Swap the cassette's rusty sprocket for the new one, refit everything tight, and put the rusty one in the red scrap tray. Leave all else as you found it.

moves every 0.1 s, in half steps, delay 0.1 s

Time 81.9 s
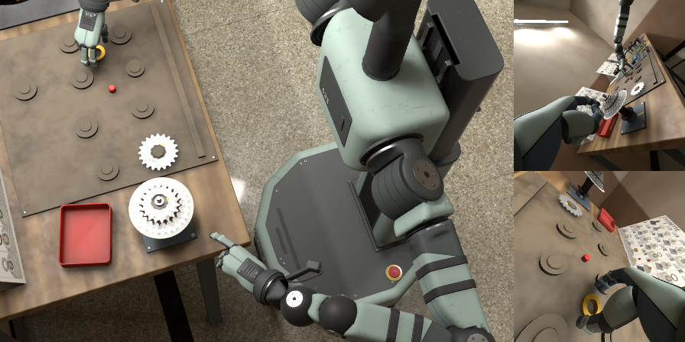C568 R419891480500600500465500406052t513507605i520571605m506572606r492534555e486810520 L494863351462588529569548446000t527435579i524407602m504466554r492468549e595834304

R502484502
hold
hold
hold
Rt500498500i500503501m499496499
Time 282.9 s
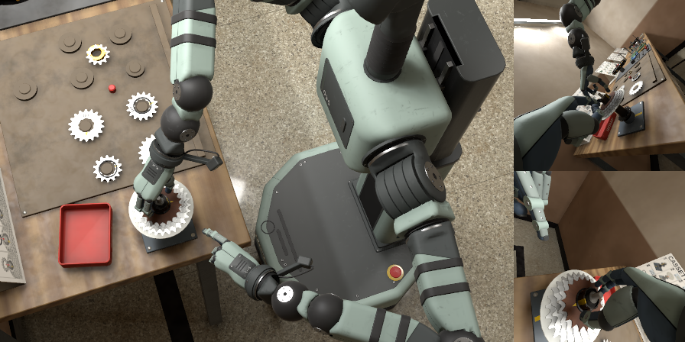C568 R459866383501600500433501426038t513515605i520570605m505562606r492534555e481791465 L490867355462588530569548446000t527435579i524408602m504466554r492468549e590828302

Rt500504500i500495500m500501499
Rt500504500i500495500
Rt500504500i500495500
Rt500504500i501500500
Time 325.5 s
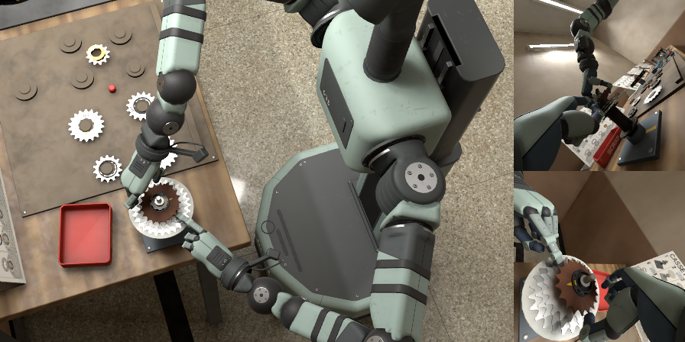C568 R452870387500600500434500424031t512509591i513569592m505537563r492534555e478793468 L474879367441566546552575459000t527435579i524408602m504466554r492468549e561829302

R500504502
R500506502500502500500
R500508502t501500500
R501508504 Li500500501
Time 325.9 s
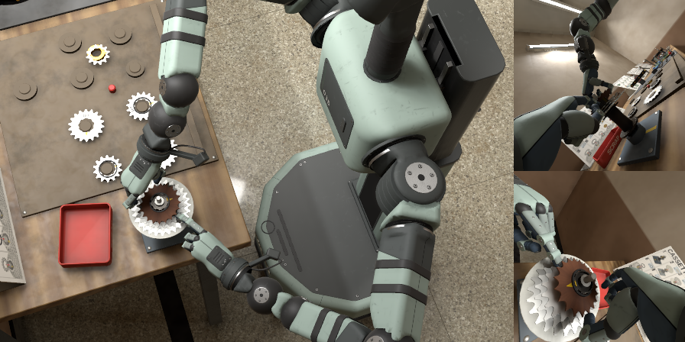C568 R452871387500600500432500427031t512509591i513569592m505537563r492534555e478794468 L474879367441566546552575459000t527435579i524407601m504466554r492468549e561829302

R503508504
R502508502
R502506502
hold
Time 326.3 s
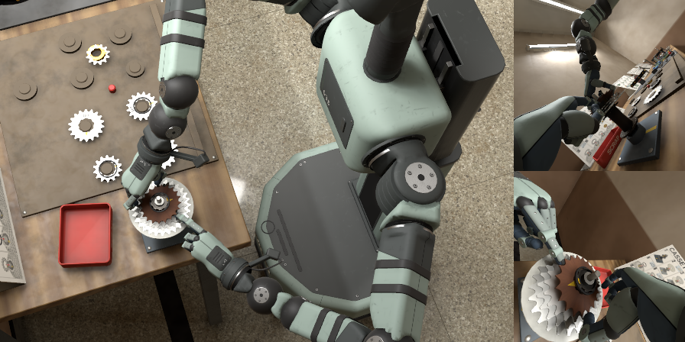C568 R452873388500600500432501427031t513509591i513569592m505537563r492534555e478795467 L474879367441566546552575459000t527435579i524408602m504466554r492468549e561829302

R500500502
Rt500501500
hold
hold
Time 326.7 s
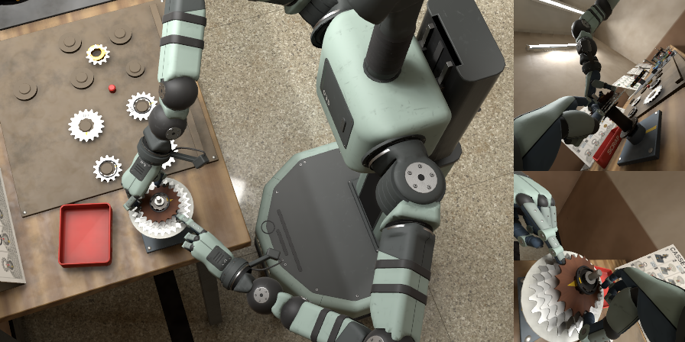C568 R452874388500600500432500427031t513509591i513569592m505537563r492534555e478795467 L474879367441566546552575459000t527435579i524408602m504466554r492468549e561829302

R502498502498496500500
R504498501498492500500
R504500501500492500500
R504500501500492500500 Li500501500
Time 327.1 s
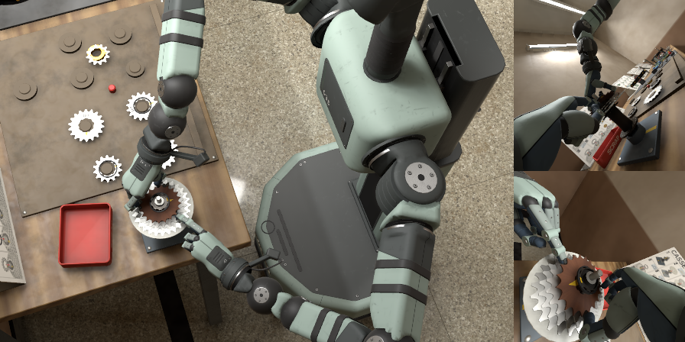C568 R452874387500600500435500424030t513510591i513569592m505537563r492534555e477795468 L474879367441566546552575459000t527435579i524408603m504466554r492468549e561829302

R504498499500492500500 Li500500499
R504498499500494500500
R504500501500496500500
Rt500500499
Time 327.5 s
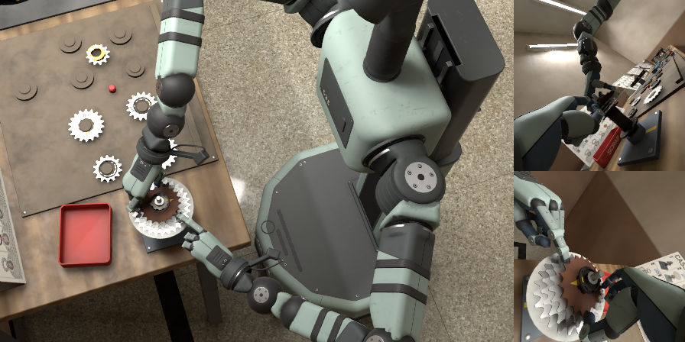C568 R452873387500600500438500421030t512510591i513569592m505537563r492534555e477795469 L474879367441566546552575459000t527435579i524408602m504466554r492468549e561829302

Ri500500499
Rt500499499
Rt501499500 Li500500501
R504498499
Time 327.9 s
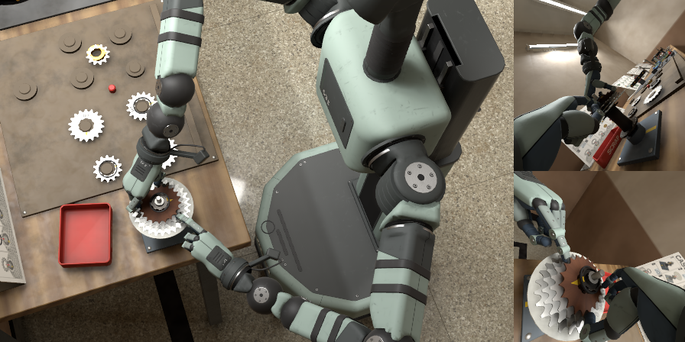C568 R453874387500600500439500421030t512510591i513570591m505537563r492534555e477795469 L474879367441566546552575459000t527435579i524408602m504466554r492468549e561829302

hold
Ri500499500 Li501499499
Li501499499
R504496499
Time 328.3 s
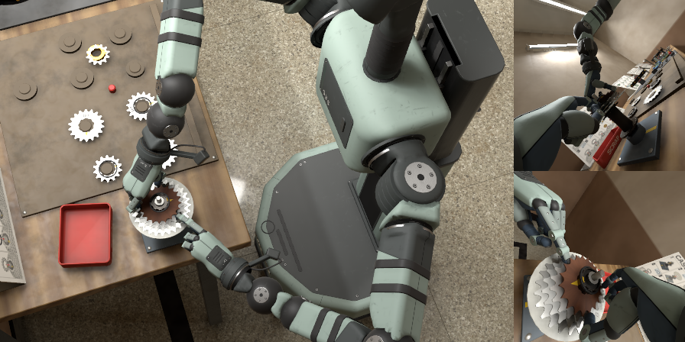C568 R453874387500600500439500421031t512510591i513570591m505537563r492534555e477795469 L474879367441566546552575459000t527435579i524408602m504466554r492468549e561829302

R504494501
R504492501t502499500
R502490502i500499501
hold
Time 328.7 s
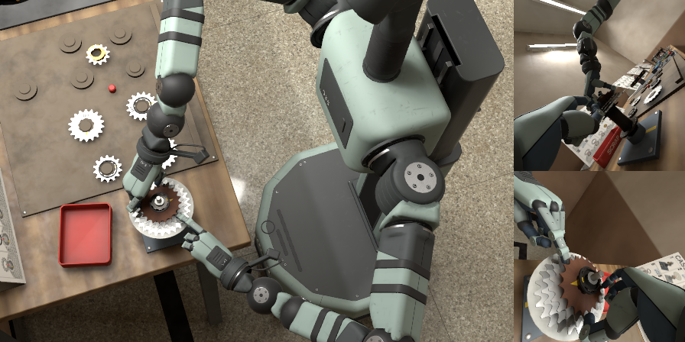C568 R453873387500600500439500421031t513509591i513570591m505537563r492534555e478795469 L474879367441566546552575459000t527435579i525408602m504466554r492468549e561829302

R502492502 Li500499499
hold
Rt501500499 Li499499500
Ri500498499 Li499500500
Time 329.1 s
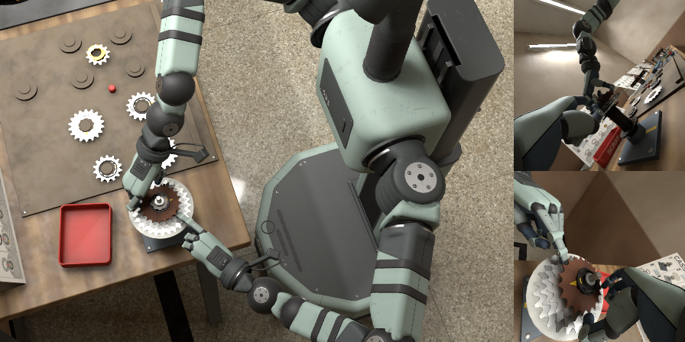C568 R453872387500600500439500421032t513509591i513569592m505537563r492534555e478795469 L474879367441566546552575459000t527435579i525408601m504466554r492468549e561829302

Li499500500
Rt500501500 Li500499500
Li500499500
R502494502i501498499
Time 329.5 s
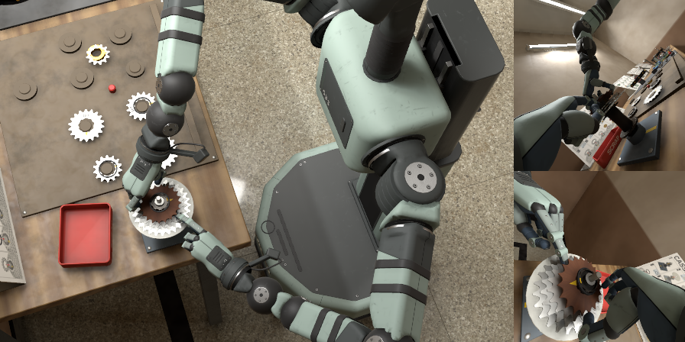C568 R453872387500600500439500421031t513509591i513570592m505537563r492534555e478795469 L474879367441566546552575459000t527435579i524407602m504466554r492468549e561829302

R502492502t500501499
R502492502
R502492502
R502490502i501497499
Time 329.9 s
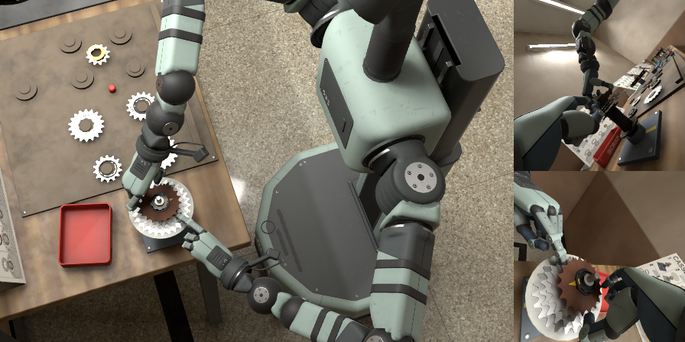C568 R453871387500600500439500421031t513510591i513570591m505537563r492534555e478794469 L474879367441566546552575459000t527435579i524408602m504466554r492468549e561829302

Li501500500
R502494500
Li501499500
hold
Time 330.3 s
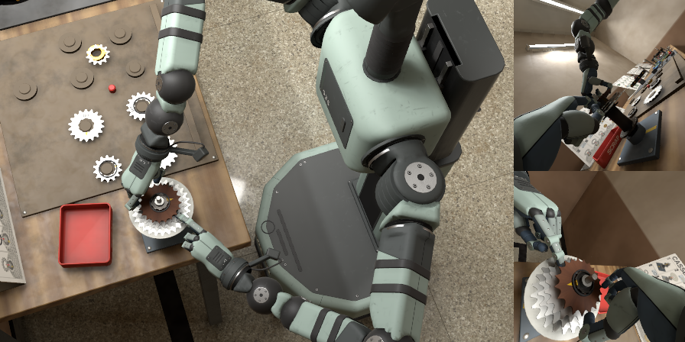C568 R452870387500600500439500421031t513510591i513570591m505537563r492534555e478793469 L474879367441566546552575459000t527435579i525408602m504466554r492468549e561829302

hold
R504496501i500497499
Li500498499
R502494502 L502496502
R502492502 L502494502
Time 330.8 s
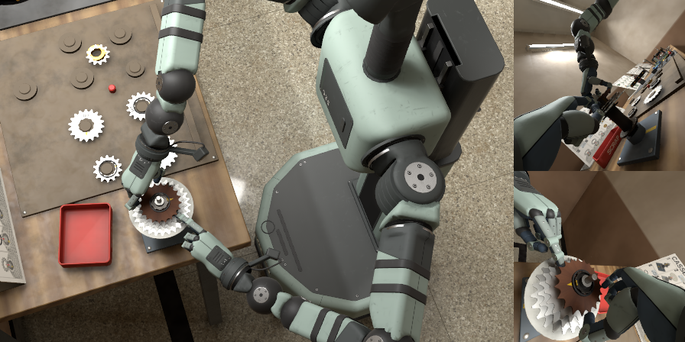C568 R453870387500600500439500421031t513510591i513570591m505537563r492534555e478793469 L474879367441566546552575459000t527435579i525408602m504466554r492468549e561829302

Ri501496499 L502494502
R502490502 L502492502i499499499
Rt500500499
L502494502i499497499
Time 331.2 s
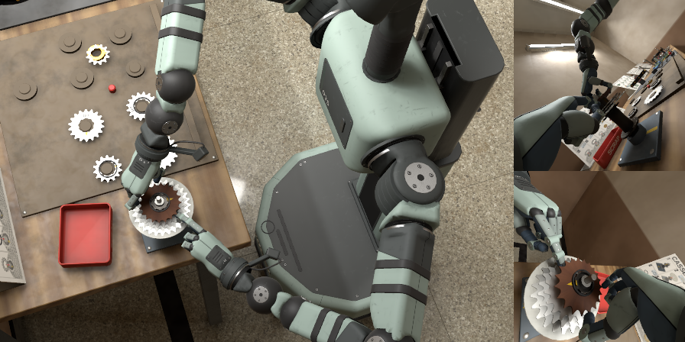C568 R452870387500600500439501421031t513510591i513569591m505537563r492534555e479793470 L474878367441567546552575459000t527435579i524410602m504466554r492468549e562829302

R504490501t499500499 Li500497499
L502496502502500502500i500496499
Li500495498
hold
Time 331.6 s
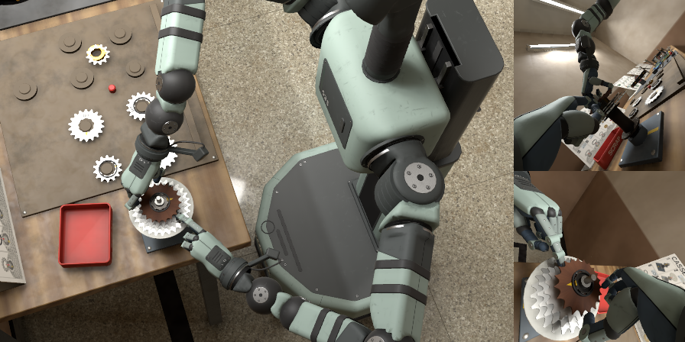C568 R452870387500600500439500421031t513509591i513569591m505537563r492534555e479793470 L474878367441566546552575459000t527435579i524410603m504466554r492468549e562829302

Li499494498
hold
R504494501 L505498503i499494498
R505506503 L503506504i500497498
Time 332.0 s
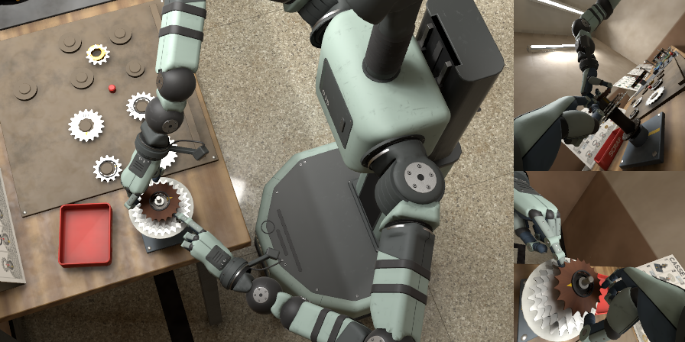C568 R453868387500600499439499421029t512510591i513567590m505537563r492534555e479792470 L474878367440566546552575460000t527435579i524404601m504466554r492468549e562829302

R501512504t501500500i500500501 L500508502i500502500
R499510504i499502501 L500506502i501504501
R501506504i499503501
hold
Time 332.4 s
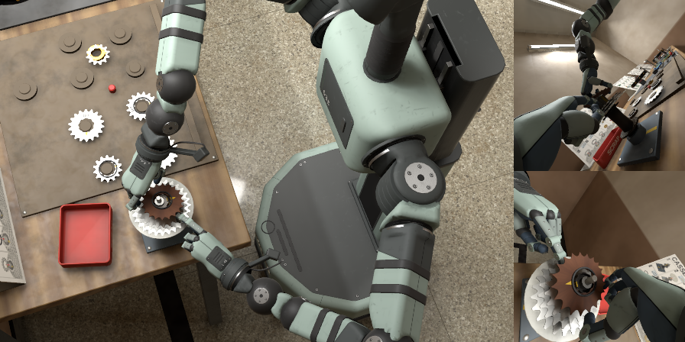C568 R453870387500600500439500421030t513510591i513568591m505537563r492534555e478793469 L474879367441566546552575460000t527435579i524407601m504466554r492468549e561829302

R503500504
hold
L500500502
hold
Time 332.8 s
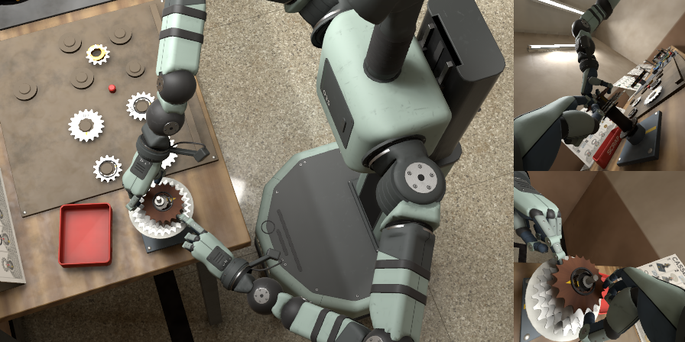C568 R453870387500600500439500421030t513510591i513569591m505537563r492534555e478793469 L474879367440566546552575460000t527435579i524408602m504466554r492468549e561829302

R501500504
R501502504
R502506502e494512499
R502508502
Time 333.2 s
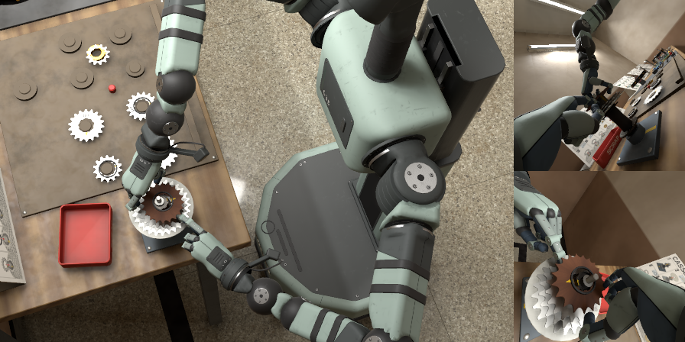C568 R453871387500600500439500421030t513510591i513569591m505537563r492534555e478794469 L474880367441566546552575460000t527435579i524408602m504466554r492468549e561830302

R501510504
R502508502
R502506502
R502504502
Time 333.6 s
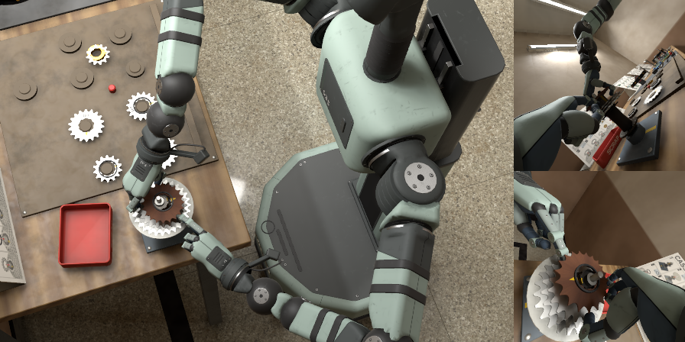C568 R453873387500600500439500421030t513510591i513569591m505537563r492534555e477796469 L474879367441566546552575460000t527435579i524408602m504466554r492468549e561830302

hold
hold
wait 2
R497498507
R493498509
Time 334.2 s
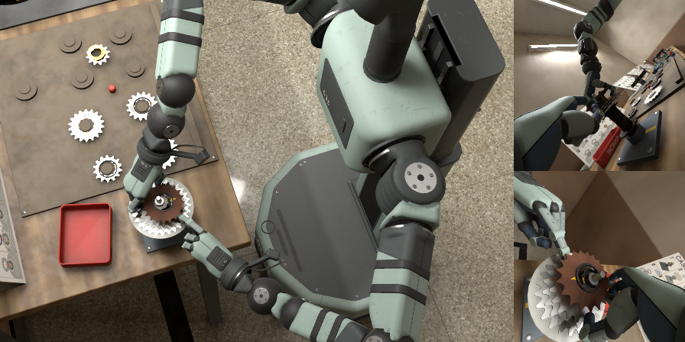C568 R452873387500600500439500421030t513510591i513569591m505537563r492534555e477796469 L474879367441566546552575460000t527435579i524408602m504466554r492468549e561830302

R493492509
R495486507
R499476504
R504466501
